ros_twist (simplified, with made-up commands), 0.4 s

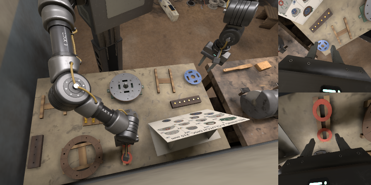R 585 -316 57, 0 0 -100, -41 -91 0, 67. L 549 199 309, 0 0 -100, -97 -22 0, 43. Base. Camera 672 -391 878, -31 34 -89, 61 79 9

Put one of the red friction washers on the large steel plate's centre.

right_twist: {linear: {x: -0.005, y: 0.004, z: -0.040}, angular: {x: 0.00, y: 0.00, z: 0.00}}
right_gripper: {position: 0.067}
left_twist: {linear: {x: 0.000, y: 0.000, z: 0.000}, angular: {x: 0.00, y: 0.00, z: 0.00}}
left_gripper: {position: 0.043}
cmd_vel: {linear: {x: 0.000, y: 0.000}, angular: {z: 0.000}}
